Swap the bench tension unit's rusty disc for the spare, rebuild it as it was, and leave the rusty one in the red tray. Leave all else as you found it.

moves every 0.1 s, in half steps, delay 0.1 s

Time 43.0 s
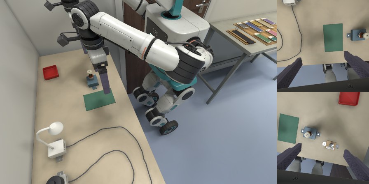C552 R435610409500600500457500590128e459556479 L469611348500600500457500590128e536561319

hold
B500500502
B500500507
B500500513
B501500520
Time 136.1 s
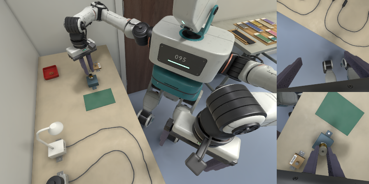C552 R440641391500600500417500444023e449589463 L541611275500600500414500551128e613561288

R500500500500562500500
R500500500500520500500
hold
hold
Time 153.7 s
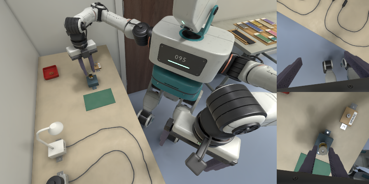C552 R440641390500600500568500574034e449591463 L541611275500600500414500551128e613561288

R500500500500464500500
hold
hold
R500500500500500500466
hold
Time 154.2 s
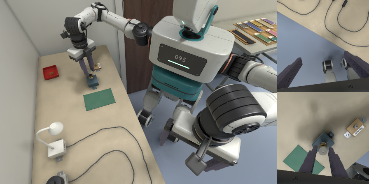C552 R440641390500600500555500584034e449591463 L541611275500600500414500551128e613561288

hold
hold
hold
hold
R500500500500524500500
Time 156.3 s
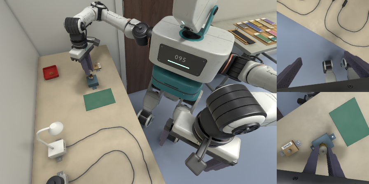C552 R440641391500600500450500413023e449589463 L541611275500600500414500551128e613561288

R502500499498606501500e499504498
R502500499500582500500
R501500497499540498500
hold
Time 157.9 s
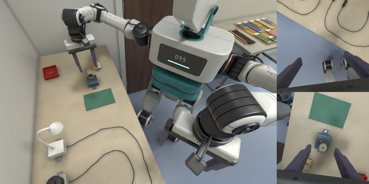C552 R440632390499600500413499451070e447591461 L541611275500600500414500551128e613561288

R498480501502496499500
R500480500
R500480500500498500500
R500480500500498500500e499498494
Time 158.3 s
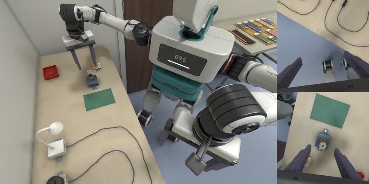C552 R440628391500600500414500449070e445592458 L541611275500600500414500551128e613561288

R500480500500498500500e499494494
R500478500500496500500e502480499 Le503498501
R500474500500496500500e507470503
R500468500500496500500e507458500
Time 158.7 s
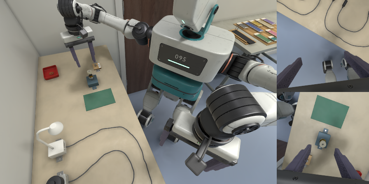C552 R440623391500600500415500448070e445589458 L541612275500600500414500551128e613561288

R501466497500494500500e507458500
R502480496e502476496
Re499498498
hold
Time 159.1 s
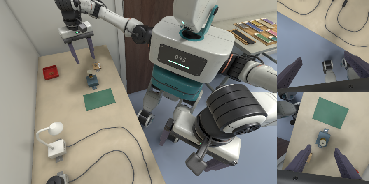C552 R440619390500600500416500445070e446584458 L541611275500600500414500551128e613561288

hold
hold
hold
hold
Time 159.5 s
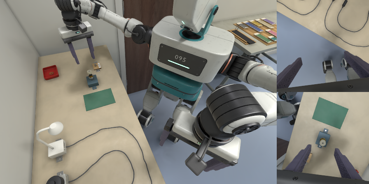C552 R440619390500600500416500445070e446584458 L541611275500600500414500551128e613561288

hold
hold
hold
hold
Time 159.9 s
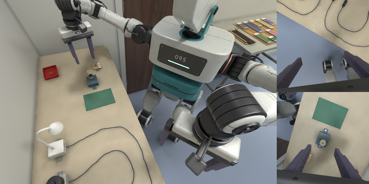C552 R440619390500600500416500445070e446584458 L541611275500600500414500551128e613561288

done
